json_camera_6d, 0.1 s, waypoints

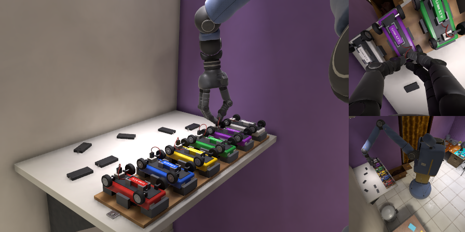R 153 5 1096, 10 97 22, -94 17 -30, 0, tips 0 -13 176, 15 11 178, -15 8 177. Base. Camera 1231, 3 -95 -31
{"arm": {"position": [0.153, 0.005, 1.096], "rotation": [0.326, 0.172, -0.929, -0.940, 0.166, -0.299], "gripper": 0.000, "thumb": [0.000, -0.013, 0.176], "index": [0.015, 0.011, 0.178], "middle": [-0.015, 0.008, 0.177]}, "base": [0.000, 0.000, 0.000]}

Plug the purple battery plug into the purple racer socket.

{"arm": {"position": [0.153, 0.006, 1.097], "rotation": [0.326, 0.180, -0.928, -0.939, 0.175, -0.296], "gripper": 0.000, "thumb": [0.000, -0.011, 0.175], "index": [0.015, 0.008, 0.177], "middle": [-0.015, 0.007, 0.177]}, "base": [0.000, 0.000, -0.001]}
